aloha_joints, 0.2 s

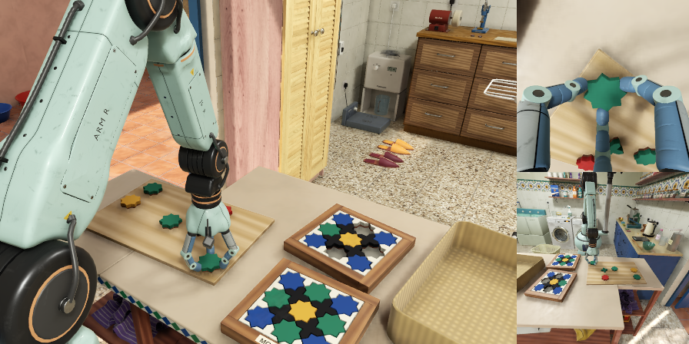R joints -3 29 123 -1 21 -88, 388 20 28, 0 0 -100, -3 100 0, 44, tips 0 -30 146, 27 16 146, -26 15 146. Torso joints 285. Base. Camera -229 -378 641, 80 37 -48, 42 -91 0
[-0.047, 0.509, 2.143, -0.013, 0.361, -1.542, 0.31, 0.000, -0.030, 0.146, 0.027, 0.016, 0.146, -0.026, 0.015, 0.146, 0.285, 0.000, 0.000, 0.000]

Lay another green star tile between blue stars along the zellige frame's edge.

[-0.042, 0.465, 2.144, -0.010, 0.404, -1.550, 0.21, 0.000, -0.025, 0.146, 0.020, 0.011, 0.145, -0.021, 0.012, 0.145, 0.285, 0.000, 0.000, 0.000]
